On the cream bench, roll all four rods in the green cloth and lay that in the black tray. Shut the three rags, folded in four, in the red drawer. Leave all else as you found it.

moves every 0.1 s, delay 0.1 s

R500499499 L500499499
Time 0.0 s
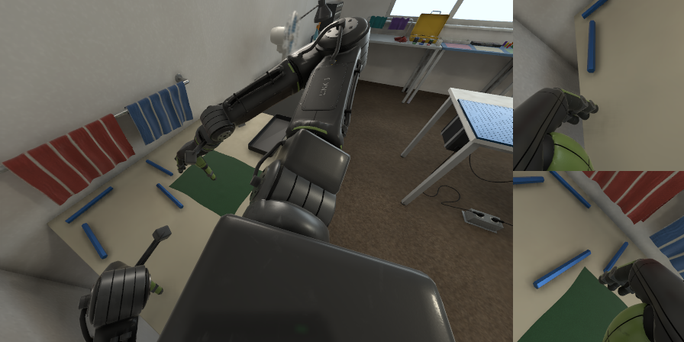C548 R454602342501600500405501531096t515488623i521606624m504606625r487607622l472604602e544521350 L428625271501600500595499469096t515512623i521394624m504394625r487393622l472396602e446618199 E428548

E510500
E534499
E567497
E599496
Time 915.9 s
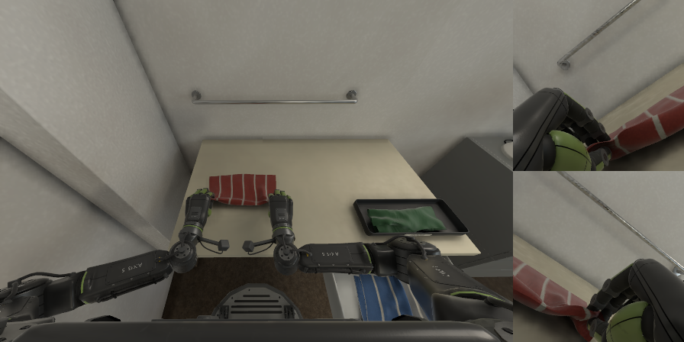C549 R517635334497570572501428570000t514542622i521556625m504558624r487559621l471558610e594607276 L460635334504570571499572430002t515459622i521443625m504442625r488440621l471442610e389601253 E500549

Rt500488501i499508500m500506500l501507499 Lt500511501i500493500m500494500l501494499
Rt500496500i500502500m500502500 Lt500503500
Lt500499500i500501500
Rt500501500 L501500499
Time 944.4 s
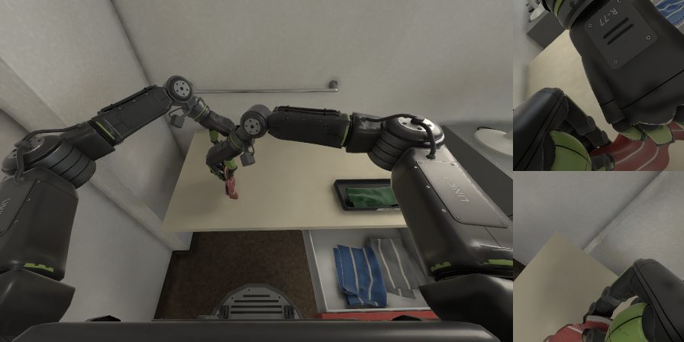C549 R476604336500600501400500500001t515530623i521545624m508547625r487547622l472549610e571550312 L476599360500600499400500500000t514467625i522453625m502452625r487453622l472451610e409555302 E500549

B446490499
B454492500
B465493500
B477495500
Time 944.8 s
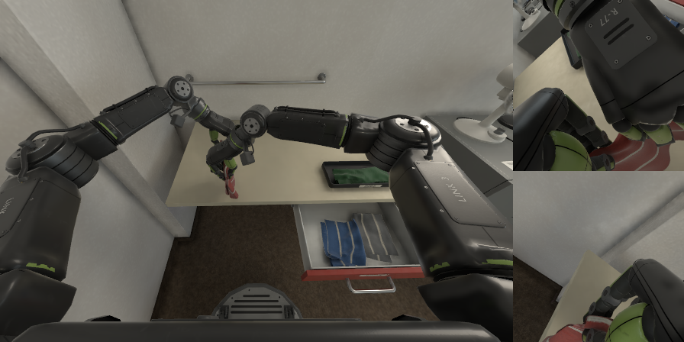C549 R475604338500600502400500500001t515530623i521545624m508547625r487547622l472549610e570551314 L476598362500600499400500500000t514467625i522453625m502452625r487453622l472451610e409556305 E500549

B490498499
B497495500
B497486500
B492475500
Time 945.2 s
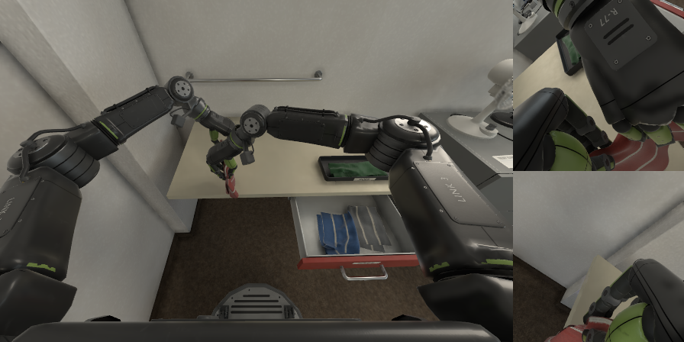C549 R476604338500600502400500500001t515530623i521545624m508547625r487547622l472549610e570551313 L476599362500600499400500500000t514467625i522453625m502452625r487453622l472451610e410556304 E500549

B488465500
B484457500
B482450500
B481445500
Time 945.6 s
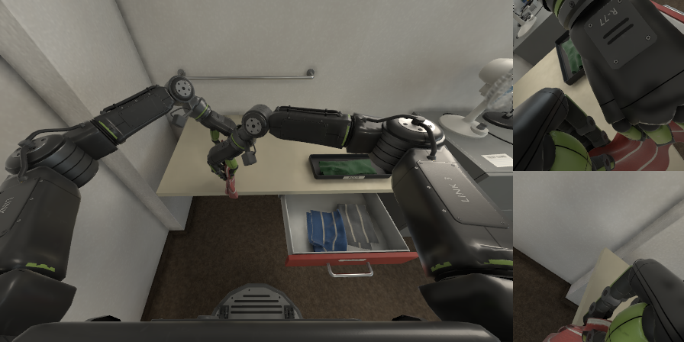C549 R477604336500600501400500500001t515530623i521545624m508547625r487547622l472549610e572550312 L477599360500600499400500500000t514467625i522453625m502452625r487453622l472451610e410555303 E500549

B479440500
B478438500
B479437500
B479438500
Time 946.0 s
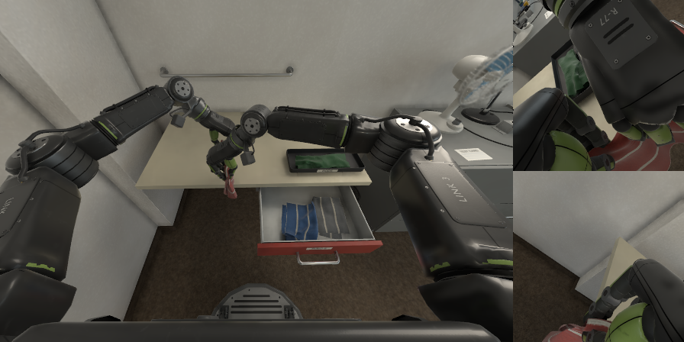C549 R476604337500600501400500500001t515530623i521545624m508547625r487547622l472549610e571550312 L476599361500600498400500499000t514467625i522453625m502452625r487453622l472451610e410555303 E500549

B479441499
B481446499
B484452500
B486460501
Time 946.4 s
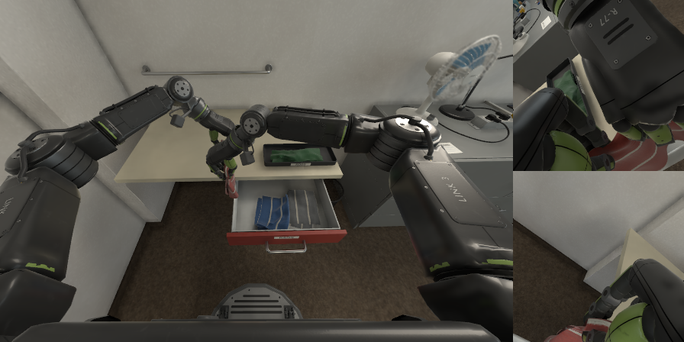C549 R475604337500600502400500500001t515530623i521545624m508547625r487547622l472549610e569550313 L476599361500600499400500499000t514467625i522453625m502452625r487453622l472451610e408555304 E500549

B489468500
B492477500
B496488500
hold
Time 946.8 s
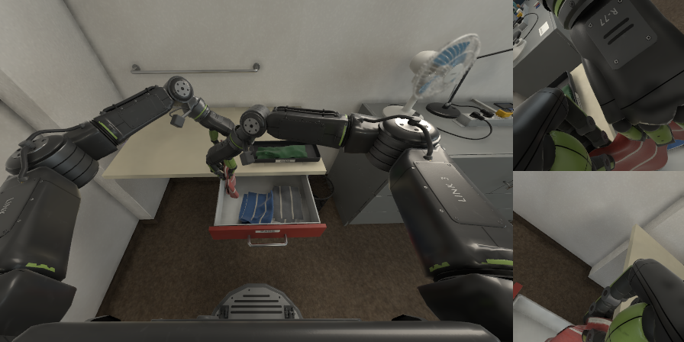C549 R475604337499600501400499500001t515530623i521545624m508547625r487547622l472549610e569550313 L475599361500600499400500500000t514467625i522453625m502452625r487453622l472451610e408555304 E500549

hold
hold
hold
hold
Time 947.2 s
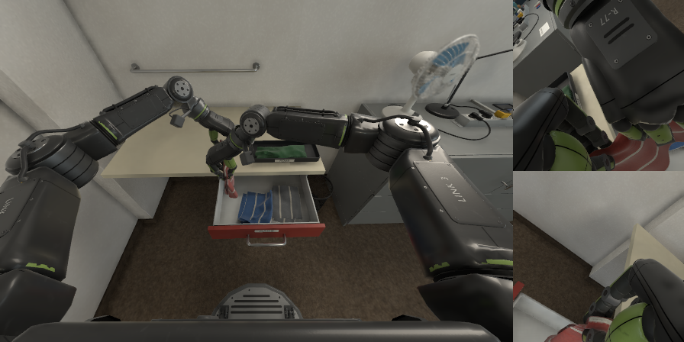C549 R476604337500600501400500500001t515530623i521545624m508547625r487547622l472550610e571550312 L476599361500600498400500499000t514467625i522453625m502452625r487453622l472451610e410555303 E500549

hold
hold
hold
hold
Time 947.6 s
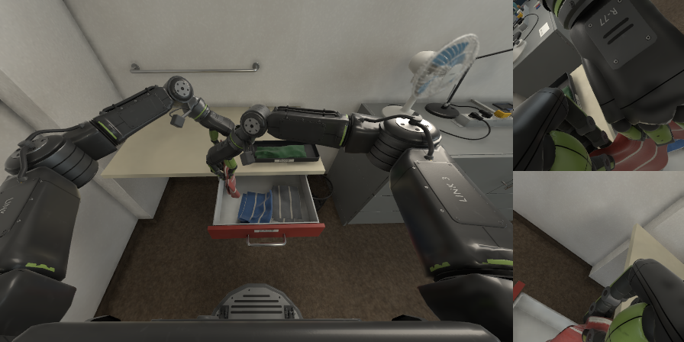C549 R476604337500600501400500500001t515530623i521545624m508547625r487547622l472549610e570550313 L476599361500600499400500500000t514467625i522453625m502452625r487453622l472451610e409555303 E500549

hold
hold
hold
hold
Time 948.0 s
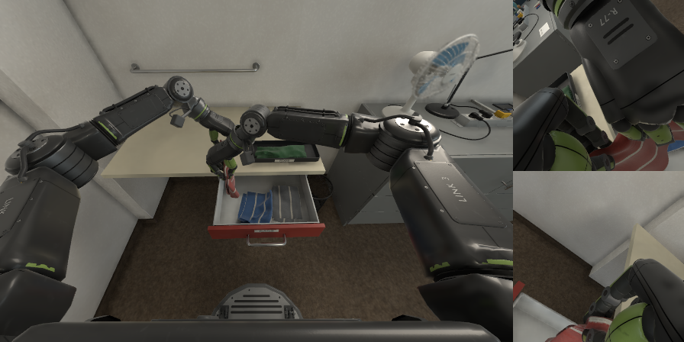C549 R476604337500600501400500500001t515530623i521545624m508547625r487547622l472549610e570550313 L476599361500600498400500500000t514467625i522453625m502452625r487453622l472451610e409555303 E500549

hold
hold
hold
hold
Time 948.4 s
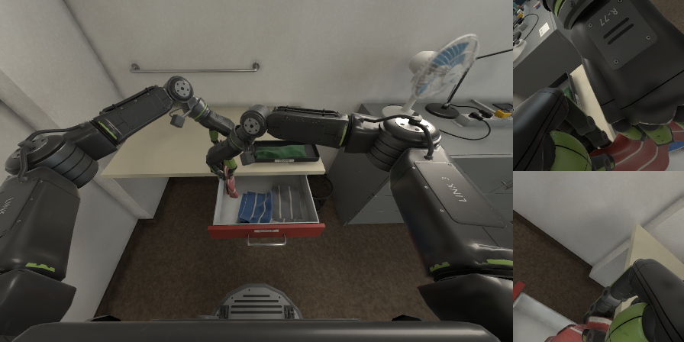C549 R476604337500600501400500500001t515530623i521545624m508547625r487547622l472550610e570550313 L476599361500600498400500500000t514467625i522453625m502452625r487453622l472451610e409555303 E500549

hold
hold
hold
hold
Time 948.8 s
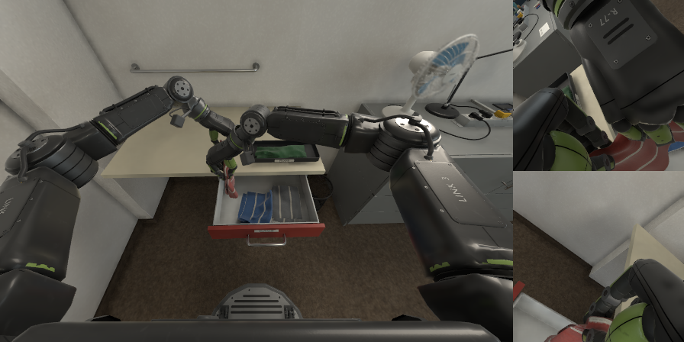C549 R476604337500600501400500500001t515530623i521545624m508547625r487547622l472549610e570550313 L476599361500600498400500500000t514467625i522453625m502452625r487453622l472451610e409555303 E500549

hold
hold
hold
hold
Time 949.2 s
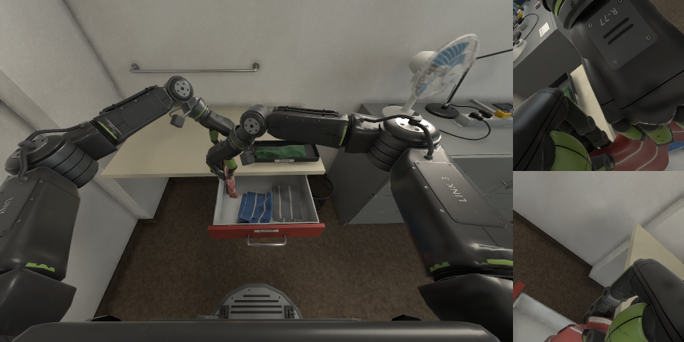C549 R476604337500600501400500500001t515530623i521545624m508547625r487547622l472549610e570550313 L476599361500600498400500500000t514467625i522453625m502452625r487453622l472451610e409555303 E500549

hold
hold
hold
hold
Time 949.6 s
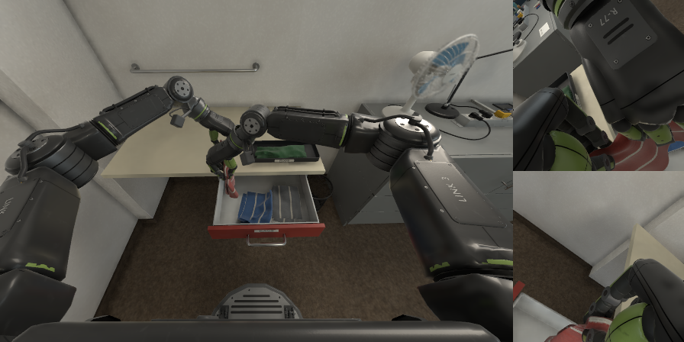C549 R476604337500600501400500500001t515530623i521545624m508547625r487547622l472549610e570550313 L476599361500600498400500500000t514467625i522453625m502452625r487453622l472451610e409555303 E500549

hold
hold
hold
hold
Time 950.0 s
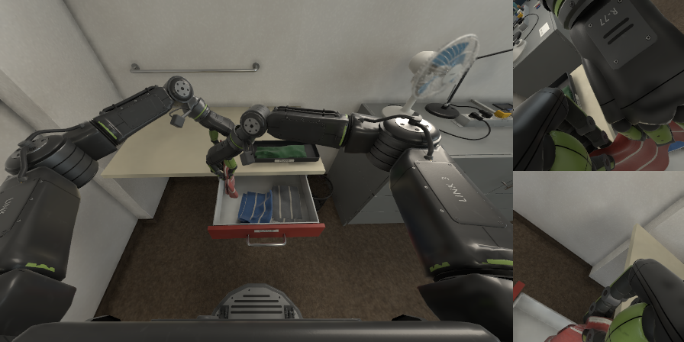C549 R476604337500600501400500500001t515530623i521545624m508547625r487547622l472549610e570550313 L476599361500600498400500500000t514467625i522453625m502452625r487453622l472451610e409555303 E500549

hold
hold
hold
hold
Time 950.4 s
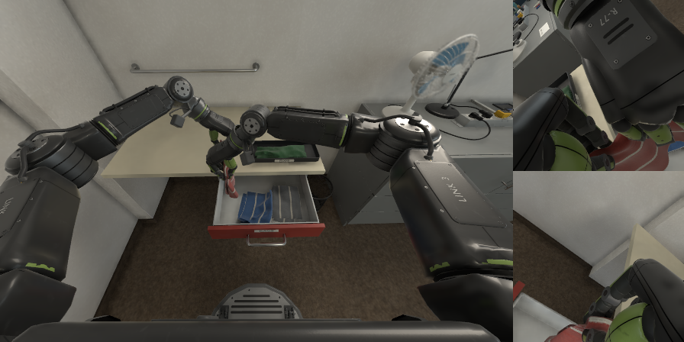C549 R476604337500600501400500500001t515530623i521545624m508547625r487547622l472549610e570550313 L476599361500600498400500500000t514467625i522453625m502452625r487453622l472451610e409555303 E500549

hold
hold
hold
hold
hold
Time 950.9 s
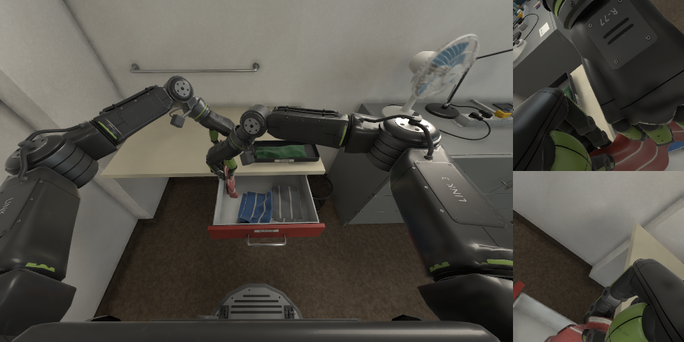C549 R476604337500600501400500500001t515530623i521545624m508547625r487547622l472549610e570550313 L476599361500600498400500500000t514467625i522453625m502452625r487453622l472451610e409555303 E500549

R500500497500500501500 L501500497
R499501494 L501501494500500501500
R498502491500500502500 L501503491500500503500
R497503488500499503500 L501505489501500503500
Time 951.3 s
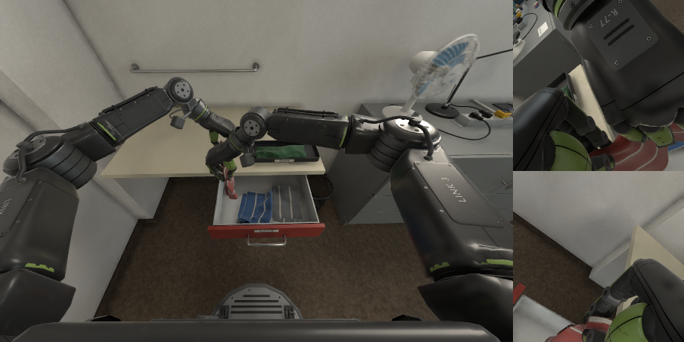C549 R475605336499600501400499500001t515530623i521545624m508547625r487547622l472549610e570551312 L476600360499600498400499500000t514467625i522453625m502452625r487453622l472451610e409556303 E500549

R497505486500499504500 L501506488501499504500
R496506484500499504500 L500507487500499504500
R496505485501499504500 L500506487500500504500
R496504487500500504500 L500506488501500503500
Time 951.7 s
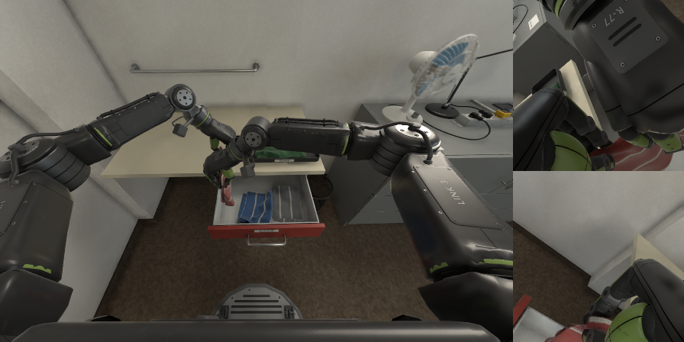C549 R473607330493600501400493499001t515530623i521545624m508547625r487547622l472549610e572553312 L475603355493600499400493499000t514467625i522453625m502452625r487453622l472451610e406556302 E500549

R497503490500500503500 L501504491501500502500
R499502493 L501502494500500502500
R500501496 L501500497
hold
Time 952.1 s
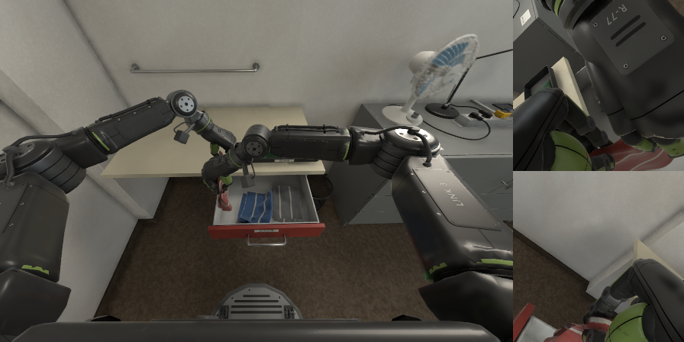C549 R471609327490599502401490498001t515530623i521545624m508547625r487547622l472549610e573555312 L475605352490599500401490499000t514467625i522453625m502452625r487453622l472451610e404556300 E500549

hold
L501499499
R501498499
hold
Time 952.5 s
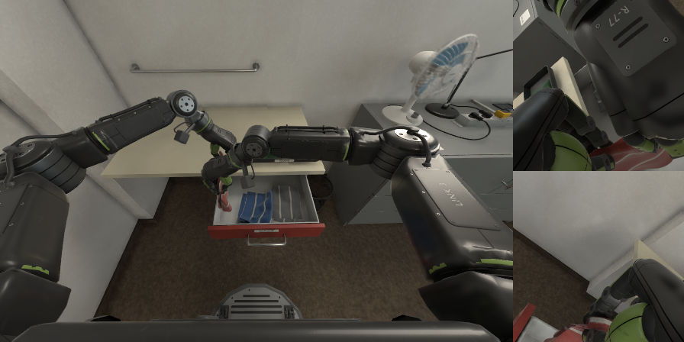C549 R471609326490599501401490498001t515530623i521545624m508547625r487547622l472549610e573555312 L475605352490599500401490499000t514467625i522453625m502452625r487453622l472451610e404556300 E500549

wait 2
L501499499
R501502499e499502500 L501502499e501502501
R501509499e499509500 L501509499e501508501
R500517499e499517500 L501516499e500516500
R500523498e499523500 L500523499e501523500
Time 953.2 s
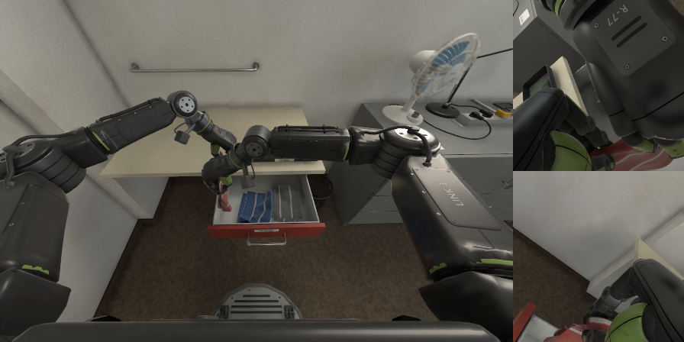C549 R471609327490599502401490498001t515530623i521545624m508547625r487547622l472549610e573555312 L475605352490599500401490499000t514467625i522453625m502452625r487453622l472451610e404556301 E500549

R501522499e500523500 L500522499e501522500
R501520499e500521500 L501520499e501521500
R501518499e500520500 L501518499e501519501
R501518499e500520500 L501518499e501520501
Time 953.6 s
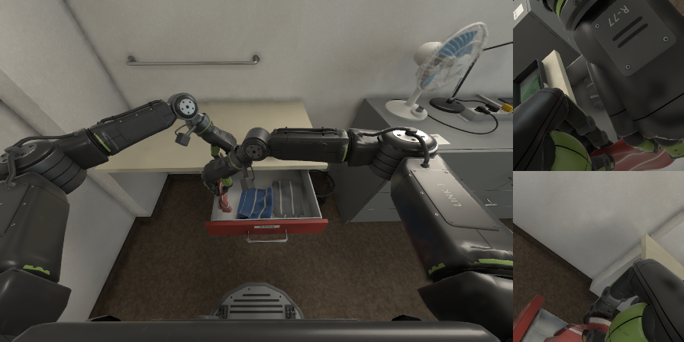C549 R471611327490599501401490498001t515530623i521545624m508547625r487547622l472549610e573556312 L475607352490599500401490499000t514467625i522453625m502452625r487453622l472451610e404557300 E500549

R501519499e500522500 L501520499e501522500
R501518499e500520500 L501518499e501520500
R501517499e500518500 L501516499e501518500
R501514499e500516500 L500515499e500516500
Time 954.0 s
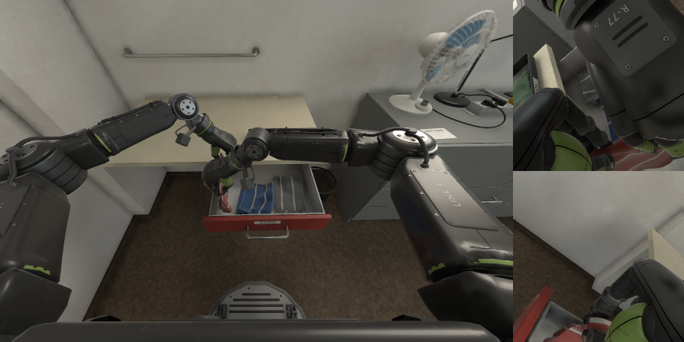C549 R471611327490599501401490498001t515530623i521545624m508547625r487547622l472549610e573556312 L475607352490599500401490499000t514467625i522453625m502452625r487453622l472451610e404557301 E500549

R501514499e500517500 L501515499e500516501
R501512499e500516500 L501512499e501517501
R500506499e500510500 L501505499e501510501
Re500504500
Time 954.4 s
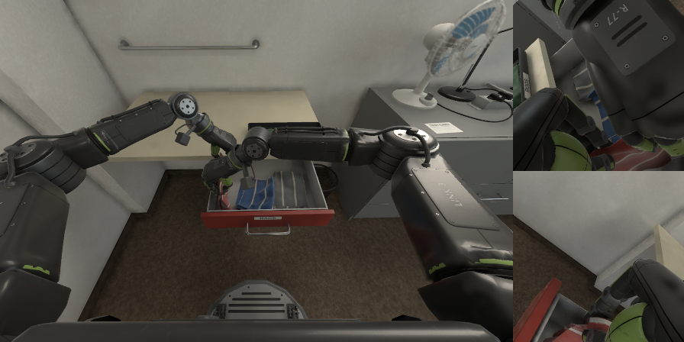C549 R471610327490599501401490498001t515530623i521545624m508547625r487547622l472549610e573555312 L475606352490599500401490499000t514467625i522453625m502452625r487453622l472451610e404556301 E500549

hold
R501499499
hold
hold
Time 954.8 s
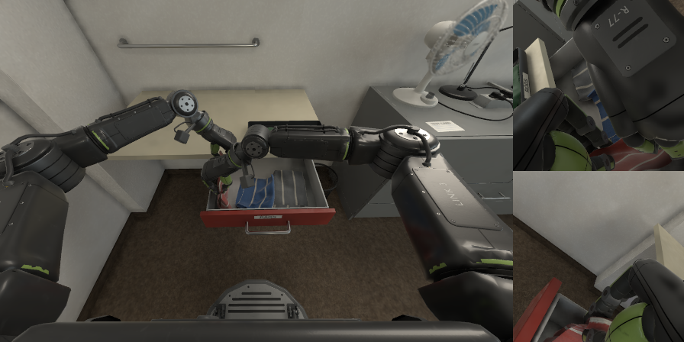C549 R471609327490599502401490498001t515530623i521545624m508547625r487547622l472549610e573555312 L475605352490599500401490499000t514467625i522453625m502452625r487453622l472451610e404555301 E500549

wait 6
R499500499 L499500499
R497501499 L497501499
R495503499 L495503499
R495505499 L494505499500499500500
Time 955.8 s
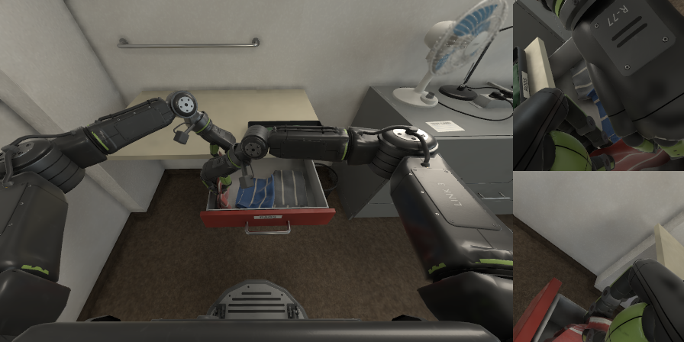C549 R470610327490599501401490498001t515530623i521545624m508547625r487547622l472549610e572555312 L474605352490599500401490499000t514467625i522453625m502452625r487453622l472451610e404556300 E500549

R495508498500500501500 L495508500
R497510498 L497511500500500501500
R502510499500500502500 L502511499501500503500
R507509500500500504500 L507509499501500504500
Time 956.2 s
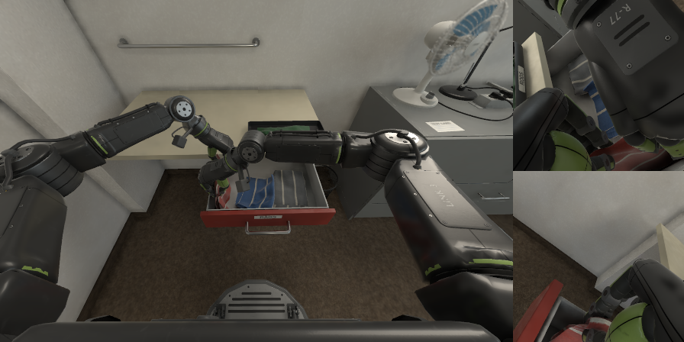C549 R468613326489599501401489498001t515530623i521545624m508547625r487547622l472549610e571558312 L472609352489599499401489498000t514467625i522453625m502452625r487453622l472451610e403558300 E500549

R511506500500500505500 L512506500500500504500
R513503499501500504500e515505496 L514503500500500504500
R514500499500500503500e515502496 L514501500500500503500
R514500499500500503500 L514500499500500503500
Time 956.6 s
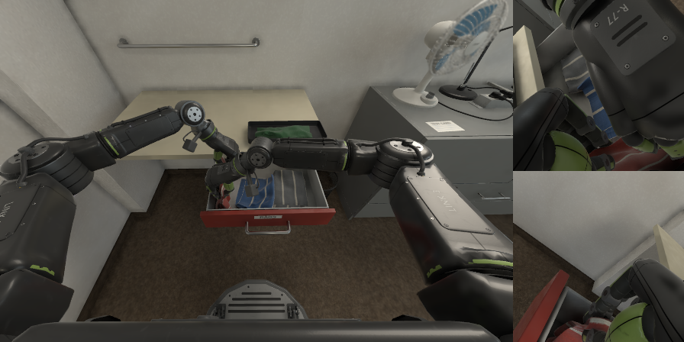C549 R472616327483599502401483498000t515530623i521545624m508547625r487547622l472549610e576562311 L476612352484599500401484498000t514467625i522453625m502452625r487453622l472451610e407558302 E500549

R513501499500500503500 L514500499500500503500
R514501499500500503500 L514501499501500503500
R514501499500500503500 L514502500500500503500
R514501500500500503500 L514502500500500503500
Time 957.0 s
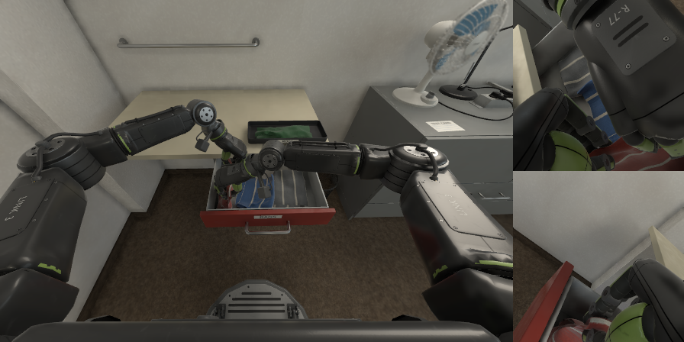C549 R477617327479598501402479498000t515530623i521545624m508547625r487547622l472549610e583564308 L482613352479598500402479498000t514467625i522453625m502452625r487453622l472451610e412557305 E500549

R513501500500500503500 L514502499500500503500
R513501499500500503500 L514501499500500503500
R513502499500500503500 L514502500500500503500
R513502500500500503500 L513503500501500503500e515496506
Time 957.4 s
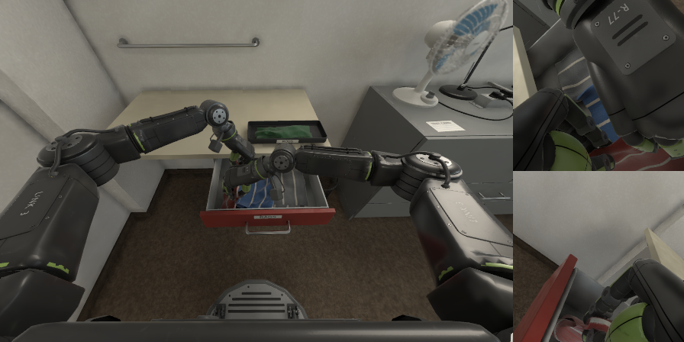C549 R483618327474597501403474498000t515530623i521545624m508547625r487547622l472549610e589567305 L487614352475597499403475498000t514467625i522453625m502452625r487453622l472451610e418557308 E500549

R513503499500500503500 L513503499501500503500
R513504499500500503500 L513503499500500503500
R512505499500500502500 L513505499500500503500
R512505500500500502500 L512505500500500503500
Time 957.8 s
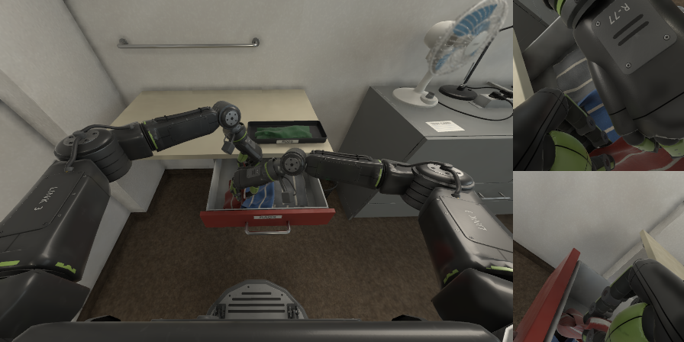C549 R488620327470595501405470498000t515530623i521545624m508547625r487547622l472549610e595571301 L493616352470595500405470498000t514467625i522453625m502452625r487453622l472451610e424556310 E500549

R512505500500500503500 L511506500500500502500
R511505499500500503500 L512506499500500502500
R511506499500500502500e509505492 L511506499500500503500
R510506499500500502500 L510506499
